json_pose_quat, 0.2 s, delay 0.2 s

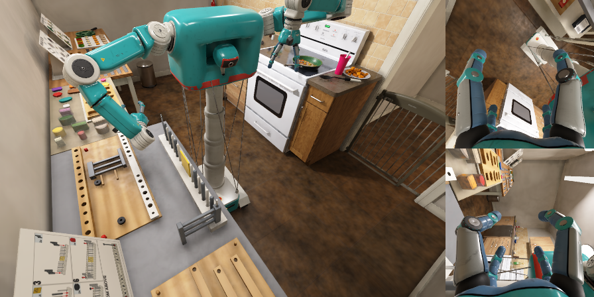R 61 -447 231, -100 6 -1, 4 71 71, 81, tips 0 -47 123, 47 0 123, 0 47 123, -47 0 123. L 331 151 445, 0 0 -100, 0 -100 0, 126, tips 0 73 123, 73 0 123, 0 -73 123, -73 0 123. Base. Camera 944 -499 764, -62 37 -69, 50 87 3
{"right": {"position": [0.061, -0.447, 0.231], "rotation": [0.642, 0.252, -0.664, -0.289], "gripper": 0.081, "thumb": [0.000, -0.047, 0.123], "index": [0.047, 0.000, 0.123], "middle": [0.000, 0.047, 0.123], "ring": [-0.047, 0.000, 0.123]}, "left": {"position": [0.331, 0.151, 0.445], "rotation": [0.000, -1.000, -0.001, 0.001], "gripper": 0.126, "thumb": [0.000, 0.073, 0.123], "index": [0.073, 0.000, 0.123], "middle": [0.000, -0.073, 0.123], "ring": [-0.073, 0.000, 0.123]}, "base": [0.000, 0.000, 0.000]}

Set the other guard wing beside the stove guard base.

{"right": {"position": [0.059, -0.452, 0.225], "rotation": [0.622, 0.291, -0.665, -0.296], "gripper": 0.075, "thumb": [0.000, -0.043, 0.123], "index": [0.042, 0.000, 0.123], "middle": [0.000, 0.042, 0.123], "ring": [-0.042, 0.000, 0.123]}, "left": {"position": [0.330, 0.151, 0.446], "rotation": [0.000, -1.000, -0.001, 0.000]}, "base": [0.000, 0.000, -0.001]}
